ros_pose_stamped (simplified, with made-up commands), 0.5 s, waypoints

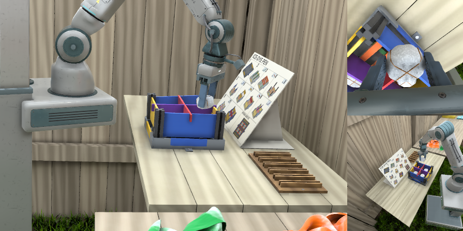R 384 -322 165, -4 9 -100, -85 -52 -1, 54. Base. Camera -482 -1554 544, 50 82 -28, 86 -50 8
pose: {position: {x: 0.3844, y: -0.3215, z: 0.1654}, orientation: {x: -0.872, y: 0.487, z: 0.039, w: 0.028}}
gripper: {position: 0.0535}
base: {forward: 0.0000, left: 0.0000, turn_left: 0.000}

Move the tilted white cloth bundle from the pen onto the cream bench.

pose: {position: {x: 0.3498, y: -0.3980, z: 0.0645}, orientation: {x: -0.870, y: 0.475, z: 0.117, w: 0.066}}
gripper: {position: 0.0438}
